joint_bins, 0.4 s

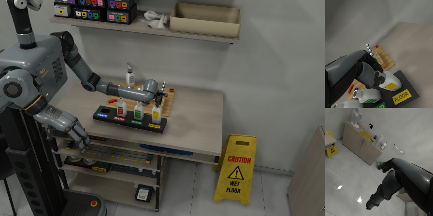R joints -32 78 67 135 92 -89 28, 391 -409 1434, 0 0 -100, 100 0 0, 96, tips 17 -13 122, 29 106 123, 6 107 125, -18 107 121. L joints 14 17 -9 81 -20 -94 93, 544 401 1011, 0 3 -100, -10 -99 -3, 13, tips 17 -30 123, 24 -57 125, 6 -63 124, -14 -43 56. Torso joints 903. Base. Camera 758 -987 2051, -11 79 -61, 99 16 4

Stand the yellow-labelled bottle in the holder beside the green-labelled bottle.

128 128 128 128 128 128 128 255 128 128 128 128 128 128 128 128 128 128 128 128 128 127 127 123 128 133 131 0 128 128 128 128 128 128 128 128 128 128 128 128 128 128 128 128
